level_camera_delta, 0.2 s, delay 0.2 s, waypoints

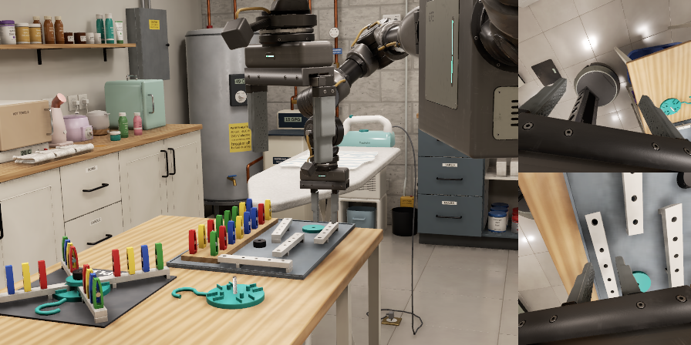R 146 405 1631, 0 100 0, -95 0 32, 33. L 32 114 812, 0 100 0, -58 0 81, 110. Base. Camera 469, -1 17 98, 100 3 0

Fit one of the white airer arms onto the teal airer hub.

R502524500500500500500 L501500500500501500500 B500500500
